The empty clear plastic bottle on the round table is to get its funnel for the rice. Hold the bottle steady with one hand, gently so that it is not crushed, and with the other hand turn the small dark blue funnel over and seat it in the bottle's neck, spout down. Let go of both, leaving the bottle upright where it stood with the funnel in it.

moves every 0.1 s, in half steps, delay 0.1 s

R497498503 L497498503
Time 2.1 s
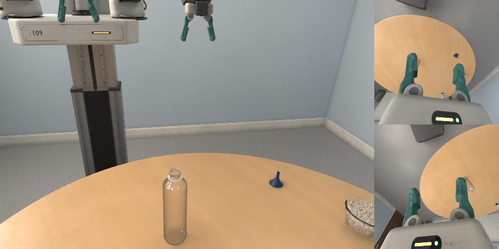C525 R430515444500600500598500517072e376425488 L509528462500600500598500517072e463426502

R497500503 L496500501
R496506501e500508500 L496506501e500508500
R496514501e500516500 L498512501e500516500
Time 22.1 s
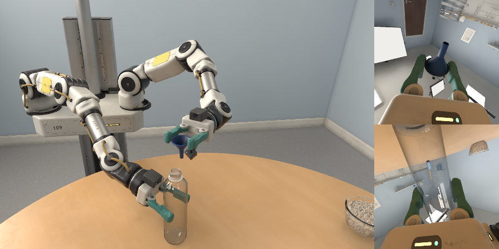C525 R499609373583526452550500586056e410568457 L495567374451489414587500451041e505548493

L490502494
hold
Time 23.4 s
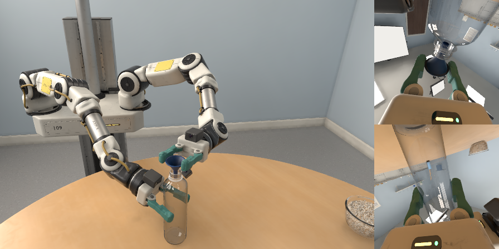C525 R499609373583526452550500586056e410568457 L495578373451488414587500450041e507556490

hold
L498498501
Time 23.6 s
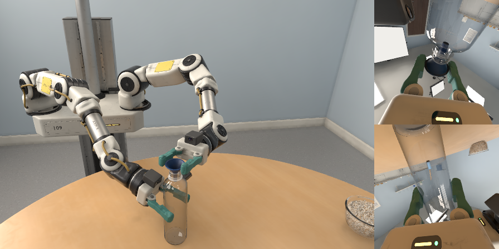C525 R499609374584526452550500587056e410568457 L495578373451488414587500450041e507556490

hold
hold
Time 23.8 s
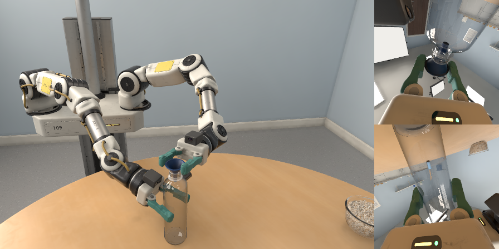C525 R499609373584526452550500586056e410568457 L495578373451488414587500450041e507556490

L497498503500500500521
hold
L499498502
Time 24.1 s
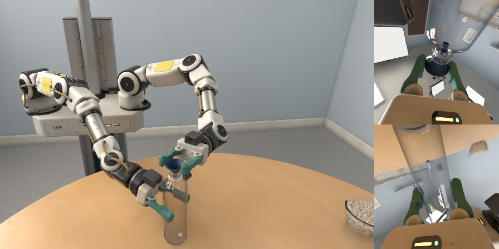C525 R499609374584526452550500587057e410568457 L495579373451488414587501450049e507556490

hold
hold
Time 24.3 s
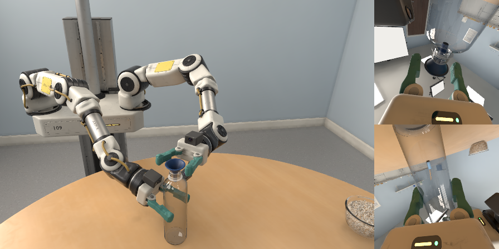C525 R499609373584526452550500587056e410568457 L495579373451488414587501450062e507556490

hold
R497498503500500500516 L501496510
L508496523e512508520
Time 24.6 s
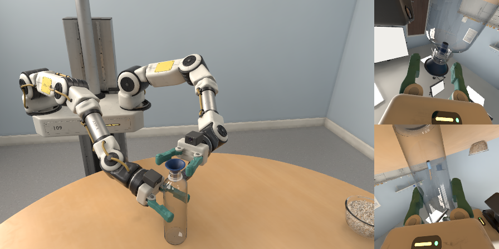C525 R499609373584526452550500586056e410568457 L495579373451488414587501450062e507556490

L519492540e516504537
L529488554e520506551
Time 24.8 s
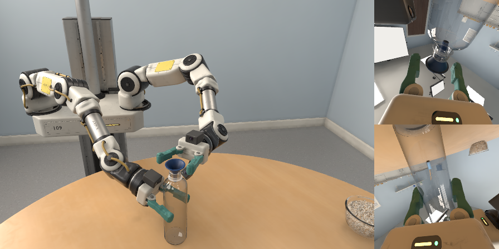C525 R499609373583526452550500587072e410568457 L497578377451488414587501450062e509557494

R491496506 L534482565e516496560
R478494512 L537478569e515500562
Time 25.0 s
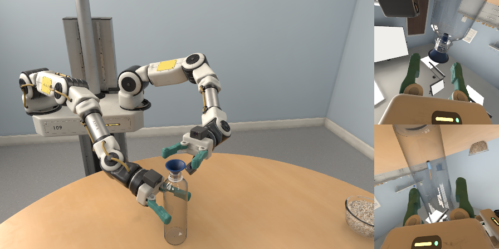C525 R499609374583526452550500586072e410567457 L501577383451488414587501451062e511556501

R463492523 L538476571e512502567
R444490532 L535474569e510506566
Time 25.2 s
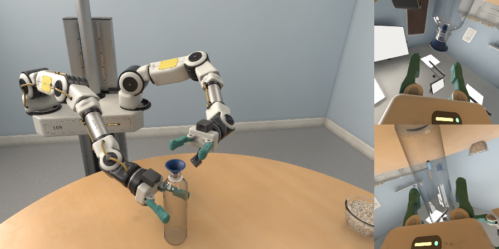C525 R497609375583526451550500586072e411561459 L504575388451489414587501451062e512556508

R432488539 L531476560e507510556
R425488543 L523482546e504508538
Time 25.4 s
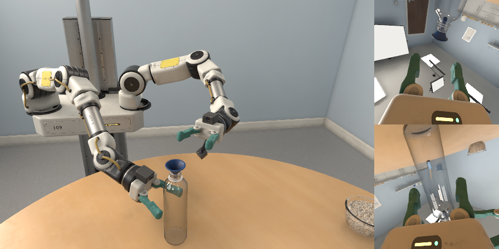C525 R489608379583526451550500586072e410553462 L508572396451489414587501451062e513557514

R427488543 L512490528
R430490540 L503494512
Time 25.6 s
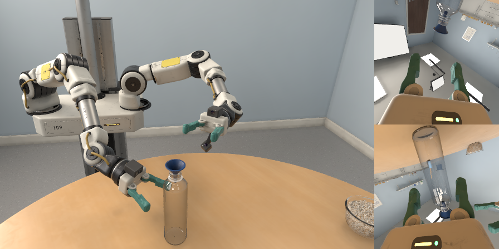C525 R483607383583526451551500586072e409546465 L510571399451489414587501450062e513557517

R441492533e489462522
R457494524
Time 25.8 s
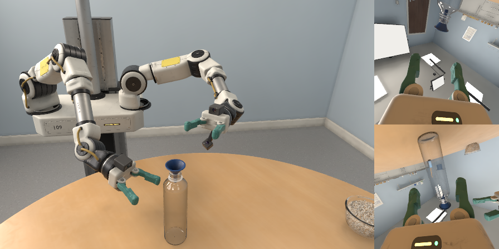C525 R475606387583526451551500586072e408541467 L510571400451488414587501450062e513557517

R475494515 L499498502
hold
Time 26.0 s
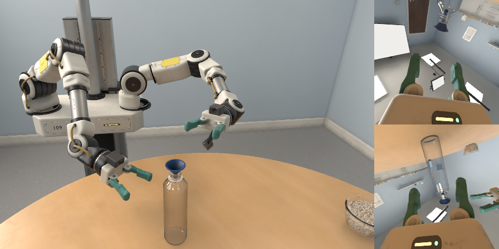C525 R472606389583526451550500586072e407539469 L510571400450488414587501450062e513557517

hold
hold
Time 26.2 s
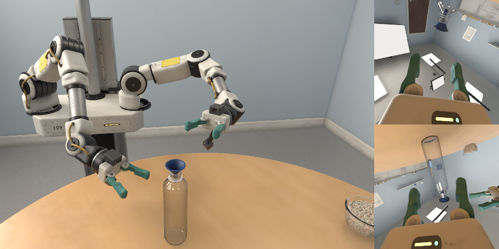C525 R472605389583526451550500586072e407539469 L510571400451488414587501450062e513557517

hold
hold
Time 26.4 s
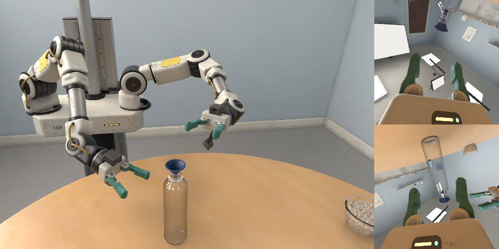C525 R472606389583526452550500586072e407539469 L510571400451488414587501450062e513557517

hold
hold
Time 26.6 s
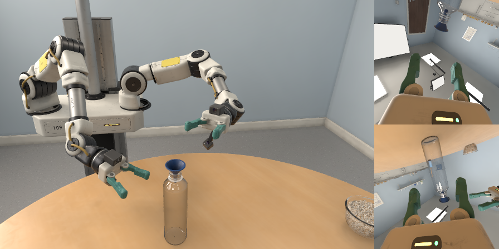C525 R472606389583526452550500586072e407539468 L510571400451488414587501450062e513557517

hold
hold
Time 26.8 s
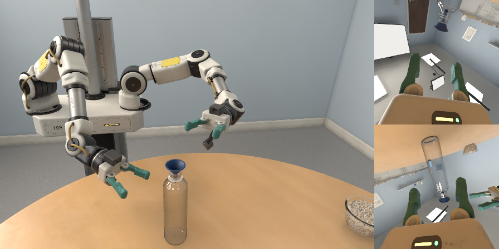C525 R472606389583526452550500586072e407539468 L510571400451488414587501450062e513557517

hold
hold
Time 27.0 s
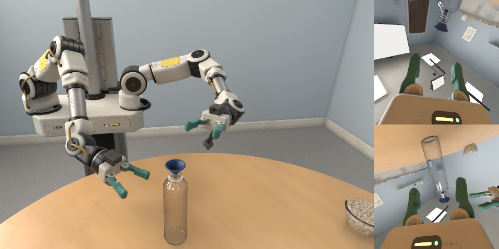C525 R472606389583526452550500586072e407539468 L510571400451488414587501450062e513557517

done
